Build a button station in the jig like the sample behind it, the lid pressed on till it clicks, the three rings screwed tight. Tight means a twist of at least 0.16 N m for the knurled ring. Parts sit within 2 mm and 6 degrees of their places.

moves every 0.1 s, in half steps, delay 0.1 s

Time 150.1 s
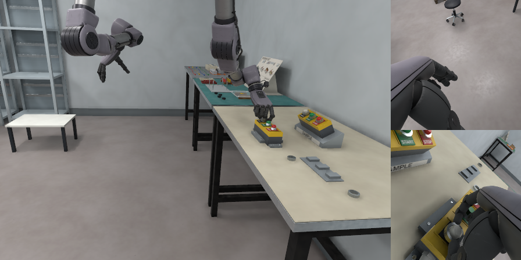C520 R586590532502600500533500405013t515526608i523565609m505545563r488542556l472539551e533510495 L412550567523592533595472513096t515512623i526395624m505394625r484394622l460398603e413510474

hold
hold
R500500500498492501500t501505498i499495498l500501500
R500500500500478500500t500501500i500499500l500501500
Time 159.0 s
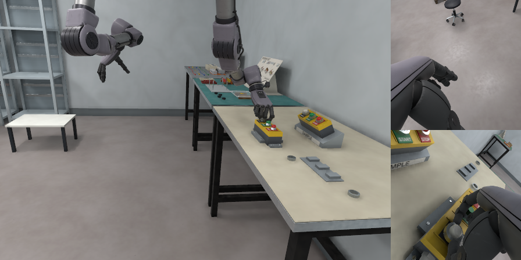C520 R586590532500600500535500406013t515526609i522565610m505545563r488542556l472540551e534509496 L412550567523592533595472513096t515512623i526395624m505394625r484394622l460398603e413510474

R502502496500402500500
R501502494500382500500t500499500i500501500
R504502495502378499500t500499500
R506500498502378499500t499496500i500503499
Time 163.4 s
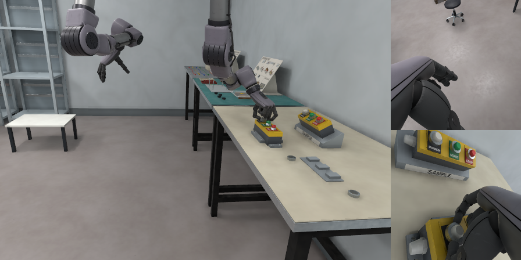C520 R587591532499600500592501461016t515525608i523567610m505545562r488543556l472540550e524516476 L412550567523592533595472513096t515512623i526395624m505394625r484394622l460398603e413510474

R506500498502378499500t499496499
R504498500502380499500t500497499
R504498502503384501500t501500500m500499504r500499503l500499503
R505498504504394500500m500498507r500498506l500499504
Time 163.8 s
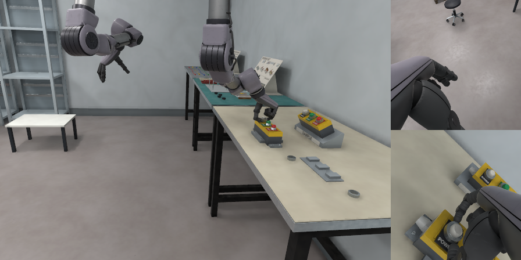C520 R587591532499600498593501537021t514521607i523570610m505545562r488543556l472540550e523517460 L412550567523592533595472513096t515512623i526395624m505394625r484394622l460398603e413510474

R505498504504402500500t501502501m500499509r500497507l500499505
R502498503503420501500r500499506l500499504
R499498503503454501500l500499504
Rm500500502r500500502l500499503
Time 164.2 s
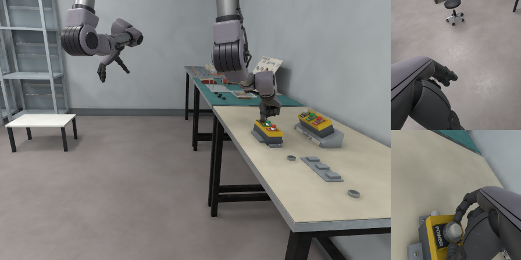C520 R588590532501600500551500586018t515523608i523570610m505543572r489540564l473538557e533515449 L413550567523592533595472513096t515512623i526395624m505394625r484394622l460398603e413510474

Rm500500502r500500502l500499502
hold
Rt501502500i500497500l500500501
R500500500499502503500t500505500i499494500l500500501
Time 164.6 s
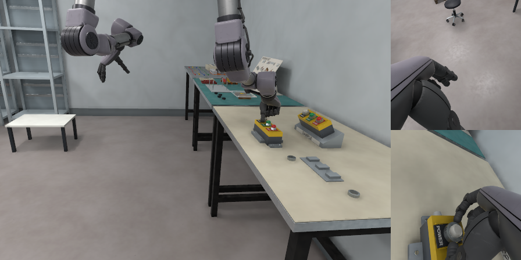C520 R588590532500600500550500586018t515523609i523570610m505543574r489540566l473538559e533515448 L412550567523592533595472513096t515512623i526395624m505394625r484394622l460398603e413510474

R500500500499508503500t500509500
R500500500500518500500t500508500
R499500498500530500500t501504497i500494496r500500499l500500499
R499502498500546500500t502511494i499486492m500500497r500500497l500500497
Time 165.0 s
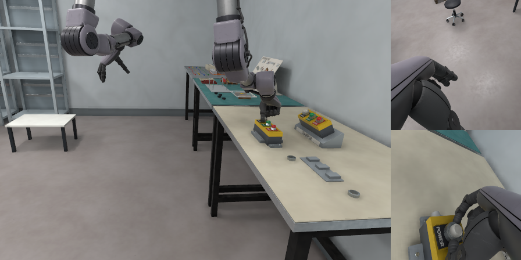C520 R588590532499600500558500581012t515528610i523567611m505543574r489540566l473538560e532515449 L412550567523592533595472513096t515512623i526395624m505394625r484394622l460398603e413510474

R499502498500558500500t503518490i498479487
R499500498499566498500m500500497r500500497
R498500497499570498500t504521491i498479489m500500497r500500497l500500498
R496500498500574500500m500500497l500500498
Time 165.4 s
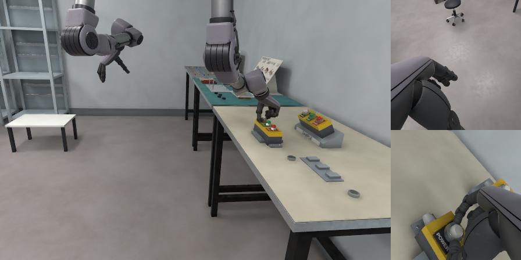C520 R588590532499600500588501548012t514527608i523565609m505543571r489540562l473538557e526516453 L412550567523592533595472513096t515512623i526395624m505394625r484394622l460398603e413510474

R496500498500572500500m500500497r500500497l500500498
R497500499499572498500t505521490i498479488m500500497r500501497l500500498
R497500499499572498500
R497500499500574500500m500500497r500501498l500501498
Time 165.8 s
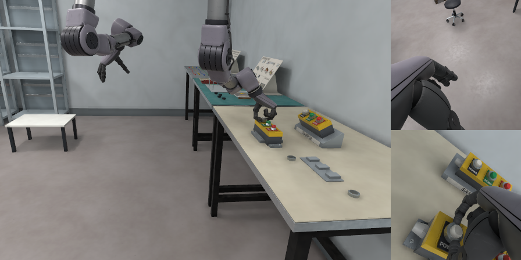C520 R587590531500600501599500490012t514527609i522565610m505543566r488541558l473538554e522517467 L412550567523592533595472513096t515512623i526395624m505394625r484394622l460398603e413510474

R497500499498572501500
R497500499498572501500m500501498r500501498l500501498
R497500499500568500500
R498500501500554500500
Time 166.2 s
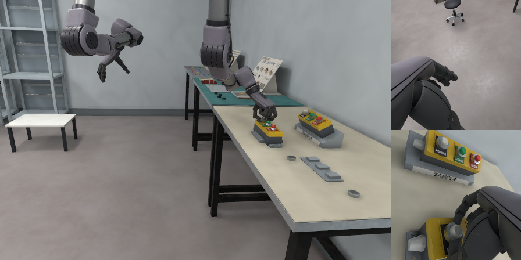C520 R586590531500600501584500446012t514527609i522565610m505544564r488542556l473539552e524515477 L412550567523592533595472513096t515512623i526395624m505394625r484394622l460398603e413510474

R498500501498544501500m500501499r500501500l500501499
R498500501498540501500
R500500500500536500500
R499500498500526500500
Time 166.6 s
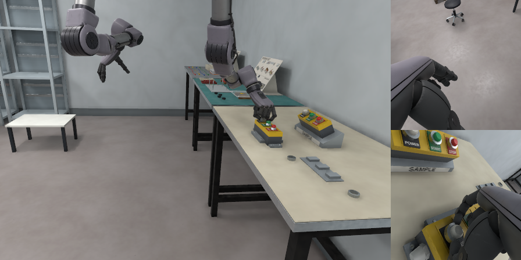C520 R586590532501600501561500421013t512527608i522565610m505545563r488543556l472540551e528513487 L412550567523592533595472513096t515512623i526395624m505394625r484394622l460398603e413510474

R499500498498518501500
R500500500500494500500
Rt509521490l500501500
hold
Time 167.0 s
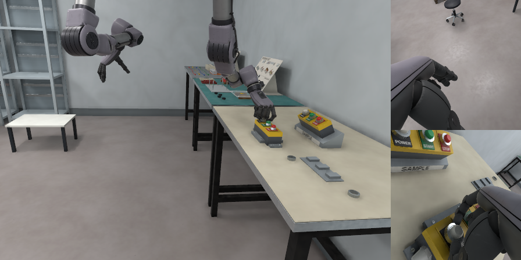C520 R586590532501600501558500419013t513527609i522565610m505545563r488543556l472540551e529512489 L412550567523592533595472513096t515512623i526395624m505394625r484394622l460398603e413510474

hold
hold
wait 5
R500500500500502500500
R500500500498506501500
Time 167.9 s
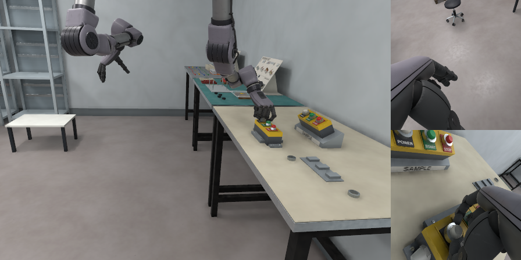C520 R586590532501600501558500419013t513527609i522565610m505545563r488543556l472541551e529512489 L412550567523592533595472513096t515512623i526395624m505394625r484394622l460398603e413510474

R497500499498508501500
R497500499498508501500
hold
hold
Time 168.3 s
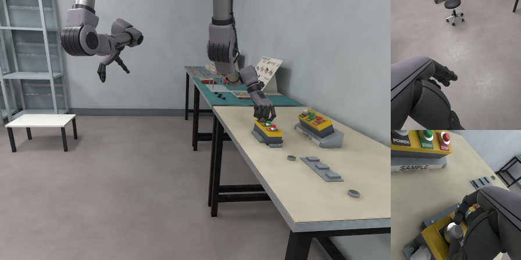C520 R586590532500600500555500416013t513527609i522565610m505545563r488543556l472541551e530512490 L412550567523592533595472513096t515512623i526395624m505394625r484394622l460398603e413510474

hold
hold
Rt509522489
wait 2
Rt504512495i499489494
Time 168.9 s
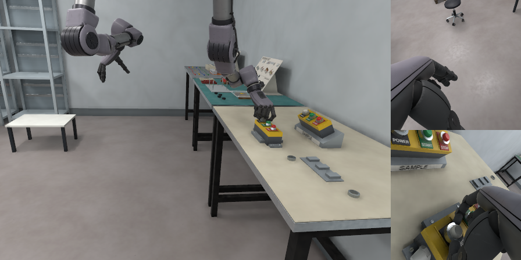C520 R586590532500600500555500416013t514527609i522565610m505545563r488543556l472541551e530512490 L412550567523592533595472513096t515512623i526395624m505394625r484394622l460398603e413510474

Rt499500500i500499500
Rt499499500i500501500
hold
Rt500499500i500501500
Rt500499500i500501500
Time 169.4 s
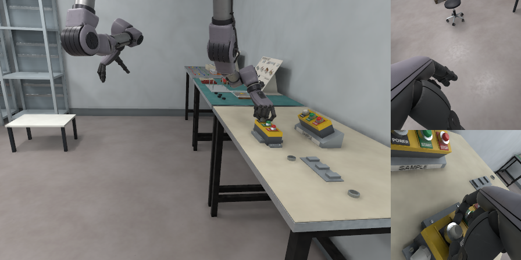C520 R586590532500600500554500416015t513525609i523567611m505545563r488543556l472541551e530512490 L412550567523592533595472513096t515512623i526395624m505394625r484394622l460398603e413510474

Rt500495500i500504500
Rt500495500i500505500
Rt500497500i500503500
Rt501501500m500499505r500498504l500498504
Rt502502500i500500499m500500506r500499505l501497505
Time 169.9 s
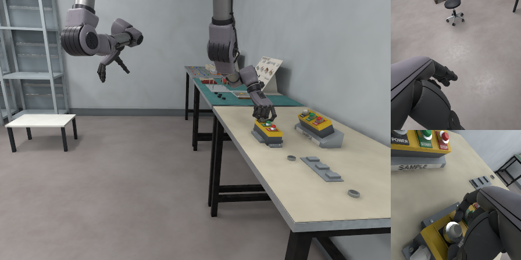C520 R586590532500600500554500416022t513521609i523571611m505545563r488543556l472541551e530512490 L412550567523592533595472513096t515512623i526395624m505394625r484394622l460398603e413510474

Rm500500506r500499505l501498506
R500492500i500500499m500500506r500499505l500499505
R502480499t501500500m500499505r500499505
R501472490505502497500m500499504r500499504l500500502
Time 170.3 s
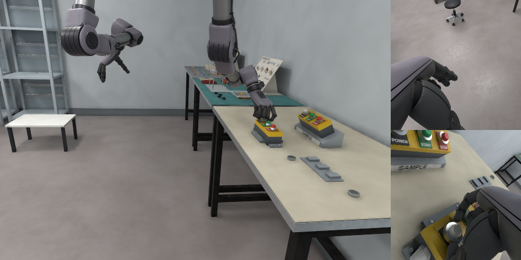C520 R586589532500600500554500416020t514522609i523571610m505544571r489541563l473538558e530512489 L412550567523592533595472513096t515512623i526395624m505394625r484394622l460398603e413510474

R501468476511504488500
R499476458514506481500
R500488448519508478500
R504494438520510476500
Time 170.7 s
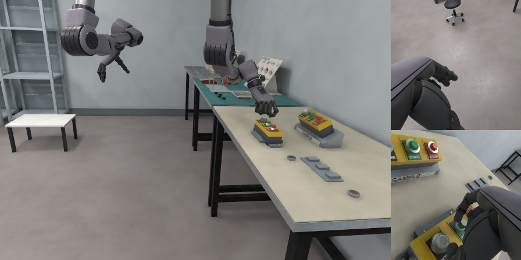C520 R586583526510599508551502414020t515522609i523571609m505544574r489540566l473538559e524516475 L412550567523592533595472513096t515512623i526395624m505394625r484394622l460398603e413510474

R504496431520514476500
R505498421518518479500
R508498408512524485500
R511500401505528490500
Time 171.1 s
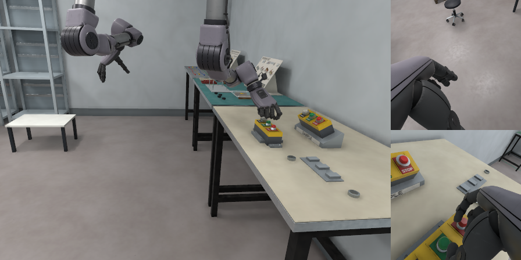C520 R588582510527594520542507409020t515522609i523571609m505544574r489540566l473538559e520516457 L412550567523592533595472513096t515512623i526395624m505394625r484394622l460398603e413510474

R511502401500530496500
R511510401496532500500
R512520400495532503500
R513532409494528509500
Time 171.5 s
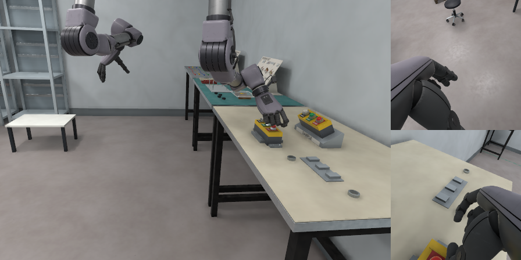C520 R590583491533593514523506403020t515522609i523571609m505544574r489540566l473538559e523515446 L412550567523592533595472513096t515512623i526395624m505394625r484394622l460398603e413510474

R512542414491526513500
R510542430491522513500
R509538442496516512500
R505530456499510510500
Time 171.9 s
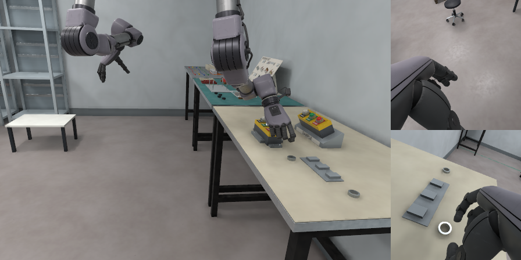C520 R593592471527596502502502400020t515522609i523571609m505544574r489540566l473538559e533513439 L412550567523592533595472513096t515512623i526395624m505394625r484394622l460398603e413510474

R504520469499506506500
R502512485
R500504496
hold
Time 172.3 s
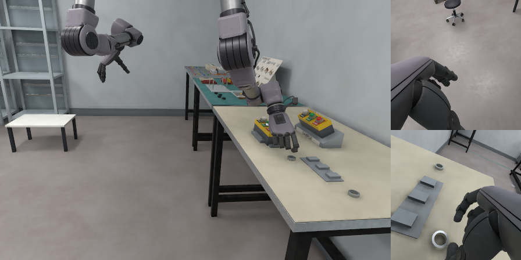C520 R594596465524597501498502400020t515522609i523571609m505544574r489540566l473538559e535512437 L412550567523592533595472513096t515512623i526395624m505394625r484394622l460398603e413510474

hold
R500500500
R503504501500500504500t500497499i500503500
R506508501501500509500
R511512502501500516500t500497500
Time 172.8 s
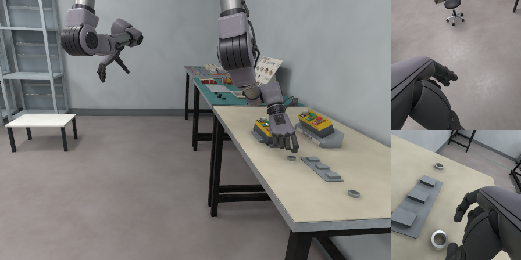C520 R594597465523597501498502400020t515522609i523571610m505544574r489540566l473538559e535512438 L412550567523592533595472513096t515512623i526395624m505394625r484394622l460398603e413510474

R514520503501500523500
R515526502502498525500
R513528501502498522500
R507526500501500516500
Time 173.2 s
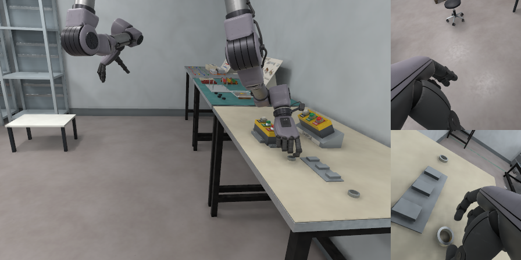C520 R596602466506600502499502400024t515519608i523574610m505544574r489540566l473538559e543512443 L412550567523592533595472513096t515512623i526395624m505394625r484394622l460398603e413510474

R504524502501500509500
R501516502
hold
hold
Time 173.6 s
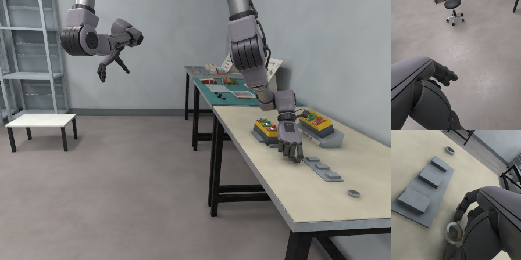C520 R597606466500600502499502400024t515519609i523574610m505544574r489540566l473538559e545512447 L412550567523592533595472513096t515512623i526395624m505394625r484394622l460398603e413510474

hold
R501500502t501503500i500498500
R503500501t500506500i499495500
Rt500509500i499492500
Rt500510500i499490500
Ri499490500
